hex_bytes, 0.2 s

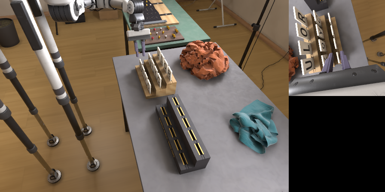R -23 585 863, 10 90 -43, -97 0 -23, 22. Base. Camera 710, 0 72 69, 100 0 0

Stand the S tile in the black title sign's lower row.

7DA7FC822800800800CCE800800800
